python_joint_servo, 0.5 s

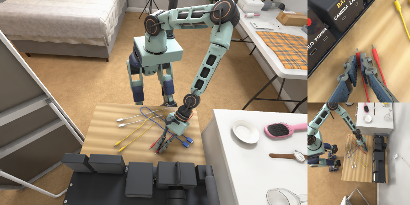R joints -34 63 -41 107 -19 7 95, 577 -148 27, 30 -56 -77, -88 -48 1, 9. Torso joints 331. Camera 807 -303 735, -57 24 -79, 32 95 6
arm.servo_j([-0.590, 1.103, -0.718, 1.864, -0.334, 0.128, 1.663])
arm.gripper.move(0.009)
torso.move(0.331)

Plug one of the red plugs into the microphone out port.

arm.servo_j([-0.657, 0.938, -0.759, 1.970, -0.396, 0.103, 1.567])
arm.gripper.move(0.000)
